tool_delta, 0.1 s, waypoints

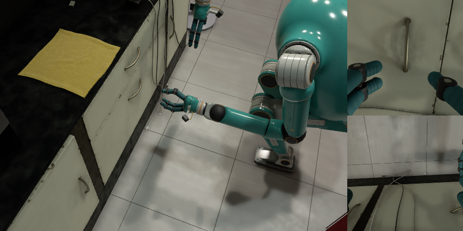R 136 916 1068, 0 100 0, -35 0 -94, 126, tips 0 -75 146, 12 74 147, -12 74 147. L 4 1118 890, -94 1 35, -1 -100 1, 56, tips 0 37 146, 12 -36 147, -12 -36 147. Camera 1363, 3 81 58, 100 -4 0

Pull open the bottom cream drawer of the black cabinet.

R500500500 L503502538500499501490t500495500i500505500m500505500
